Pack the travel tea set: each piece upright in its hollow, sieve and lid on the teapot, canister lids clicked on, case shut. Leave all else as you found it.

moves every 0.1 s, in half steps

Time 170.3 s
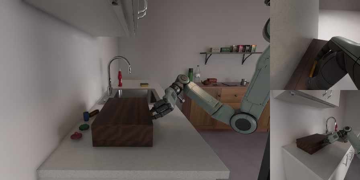C513 R521573419418557500499500400037t519518649i519594650m508554576r487551568e626575403

Rt501490500i501509500m500500507r500499506
Rt501490500i501510500m500500507r500499506
Rt501491500i501510500m500500507r500499506
Rt500494500i500506500m500499506r500499506
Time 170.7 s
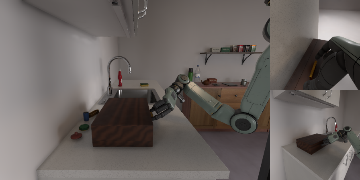C513 R521573419418557500499500400054t520507649i520606650m508553584r487550575e626574403

Rm500499505r500499505
Rr500499503
hold
Rm500500501
R504498500t500498500i500502500
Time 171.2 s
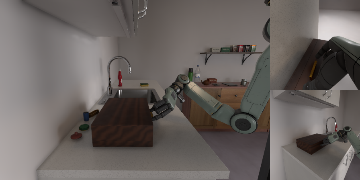C513 R521573419418557500499500400058t519503649i519609650m508552589r487548580e626574403

R514490501t500495500i500506500
R526478502t500494500i500507500
R540460501
R548446500
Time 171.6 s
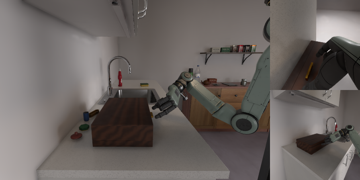C513 R527567420418557500499500400068t519497649i519616650m508552589r487548580e627575402

R548440500500500498500
R544440498
R534454499
R522472500
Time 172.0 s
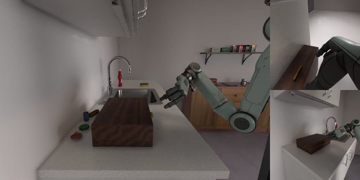C513 R537555419418557501499500400068t519497649i519616650m508552589r487548580e627574404

R510486499500500500500
hold
R498500500
hold
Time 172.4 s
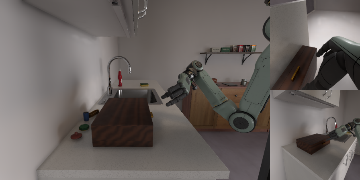C513 R538554419418557501499500400068t519497649i519616650m508552589r487548580e627574405

hold
R498498500
R490490501496506498500t500504500i500496500
R478482502490512499500t500507500i500493500
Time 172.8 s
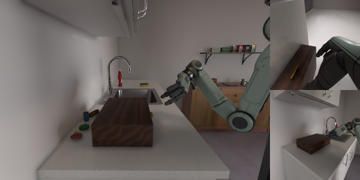C513 R536552420419558502496498400065t520499649i519613650m508552589r487548580e626574405

R462488503486520497500t500510500i500490500
R450496506480526496500t500510500i500490500
R446500507478528496500t500511500i500489500
R446500507478528498500t500511500i500489500
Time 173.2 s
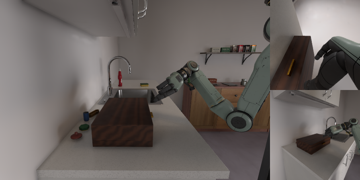C513 R525551421422562508477483404046t520511649i519600650m508552589r487548580e624574406

R444498505478530498500t500510500i500489500
R446498507478530498500t500509500i500489500
R446500507478528498500t500509500i500495500
R444500507480528498500t500503500i500495500
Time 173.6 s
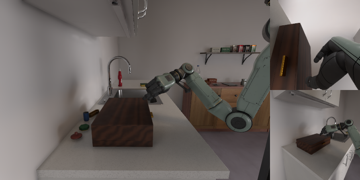C513 R513551423426566514456469416029t520522649i519590650m508552589r487548580e622574405

R444500507480530498500t500503500i500497500
R446500507478530498500t500499500i500499500
R446500507478530496500t500507499i501492499m500500499r500500499
R446498507478528496500t500501500i500499500m499500500r499500500
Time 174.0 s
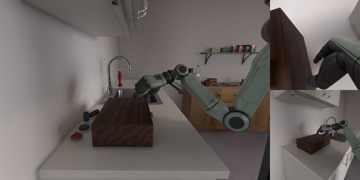C513 R501552425432572518438458434024t520526649i520585650m508552589r487548579e618573405

R444498507478528498500t500503500i500497500r499500500
R444498507478530498500t500499500i500503500r500500501
R444498507480530498500
R445500509480530498500r501500500
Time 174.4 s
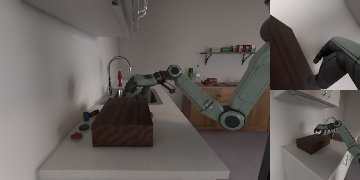C513 R489552426439577520424451457024t519526648i520586650m508552589r486548580e611571405

R445500509478530498500i499501500
R445500509478528496500i499500500
R444498507478528496500
R445498509480530498500
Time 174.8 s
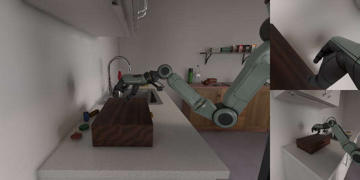C513 R477552428446582518416448484025t519526648i520587650m507552589r487548580e602568405

R445500509480530498500
R446500507478530496500
R445500509478530496500
R445500511480528496500
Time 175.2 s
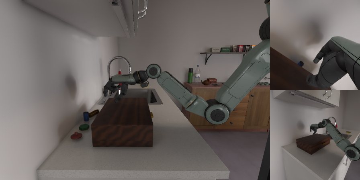C513 R465552430452587515414451512025t519526648i520587650m507552589r487548580e592563405

R445498509480528496500
R445498509478530496500
R445500509478530498500
R445500511480530496500
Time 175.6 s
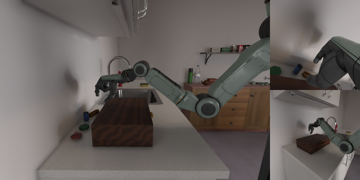C513 R453552432458590510418458538025t519526648i520587650m507552589r487548580e580556404

R445500511480530496500
R447500509478530496500
R447502511478528496500
R445502511480528496500
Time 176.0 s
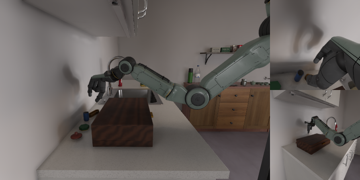C513 R441553433463593503427469561025t519526648i520587650m507552589r487548580e567545404

R447510511480530496500
R449520508480528498500
R457544508482524498500
R468562507486518497500
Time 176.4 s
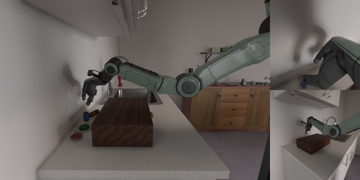C513 R430560435466594496440481578025t519526648i520587650m507552589r487548580e556532404

R484560505494510499500
R494544503
R500522500
R502506500
